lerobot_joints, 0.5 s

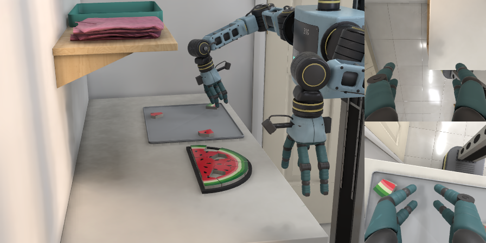R joints 78 92 -96 116 -92 93 105, 286 -422 67, -34 -4 -94, -16 99 1, 33, tips 19 -24 131, 19 25 131, -19 24 131, -19 -24 131. L joints 107 116 -100 124 -93 99 -82, 281 479 162, 0 0 -100, 0 -100 0, 112, tips 19 66 131, 19 -66 131, -19 -66 131, -19 66 131. Torso joints 632. Base. Camera 637 1388 602, -11 -94 -32, -99 12 -2
{"right_j1.pos": 78.1, "right_j2.pos": 92.3, "right_j3.pos": -96.3, "right_j4.pos": 116.4, "right_j5.pos": -91.8, "right_j6.pos": 92.8, "right_j7.pos": 105.3, "right_grip.pos": 29, "right_thumb_x.pos": 18.6, "right_thumb_y.pos": -24.2, "right_thumb_z.pos": 131.1, "right_index_x.pos": 18.6, "right_index_y.pos": 24.7, "right_index_z.pos": 130.9, "right_middle_x.pos": -18.6, "right_middle_y.pos": 24.4, "right_middle_z.pos": 131.1, "right_ring_x.pos": -18.6, "right_ring_y.pos": -24.4, "right_ring_z.pos": 131.1, "left_j1.pos": 107.0, "left_j2.pos": 116.3, "left_j3.pos": -99.7, "left_j4.pos": 124.1, "left_j5.pos": -93.0, "left_j6.pos": 98.8, "left_j7.pos": -81.8, "left_grip.pos": 100, "left_thumb_x.pos": 18.6, "left_thumb_y.pos": 66.1, "left_thumb_z.pos": 131.0, "left_index_x.pos": 18.6, "left_index_y.pos": -66.1, "left_index_z.pos": 131.0, "left_middle_x.pos": -18.6, "left_middle_y.pos": -66.1, "left_middle_z.pos": 131.0, "left_ring_x.pos": -18.6, "left_ring_y.pos": 66.1, "left_ring_z.pos": 131.0, "t1.pos": 632.4, "forward.pos": 0.0, "left.pos": 0.0, "turn_left.pos": 0.0}

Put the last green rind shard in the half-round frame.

{"right_j1.pos": 81.7, "right_j2.pos": 98.6, "right_j3.pos": -100.7, "right_j4.pos": 94.3, "right_j5.pos": -81.7, "right_j6.pos": 89.1, "right_j7.pos": 113.8, "right_grip.pos": 29, "right_thumb_x.pos": 18.6, "right_thumb_y.pos": -24.3, "right_thumb_z.pos": 131.1, "right_index_x.pos": 18.6, "right_index_y.pos": 24.8, "right_index_z.pos": 130.8, "right_middle_x.pos": -18.6, "right_middle_y.pos": 24.0, "right_middle_z.pos": 131.1, "right_ring_x.pos": -18.6, "right_ring_y.pos": -25.0, "right_ring_z.pos": 131.0, "left_j1.pos": 106.8, "left_j2.pos": 116.3, "left_j3.pos": -99.4, "left_j4.pos": 124.0, "left_j5.pos": -92.9, "left_j6.pos": 98.9, "left_j7.pos": -81.8, "left_grip.pos": 100, "left_thumb_x.pos": 18.6, "left_thumb_y.pos": 66.1, "left_thumb_z.pos": 131.0, "left_index_x.pos": 18.6, "left_index_y.pos": -66.1, "left_index_z.pos": 131.0, "left_middle_x.pos": -18.6, "left_middle_y.pos": -66.1, "left_middle_z.pos": 131.0, "left_ring_x.pos": -18.6, "left_ring_y.pos": 66.1, "left_ring_z.pos": 131.0, "t1.pos": 631.6, "forward.pos": 0.0, "left.pos": 0.0, "turn_left.pos": 0.0}
